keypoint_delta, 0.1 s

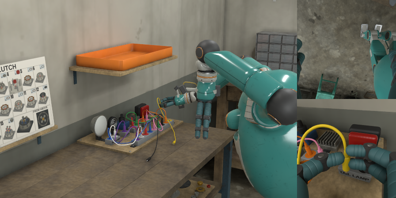R 62 644 2243, -95 27 17, 18 0 98, 3, tips 0 -11 130, 12 7 130, -12 10 131. L 177 427 1243, 0 100 0, 26 0 96, 126, tips 0 75 145, 12 -74 147, -12 -74 147. Base. Camera 752, 0 26 96, 100 0 0

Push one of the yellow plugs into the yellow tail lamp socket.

R471514509497485507496485499t500521484i500484490m500480487 L500500500 B500500500
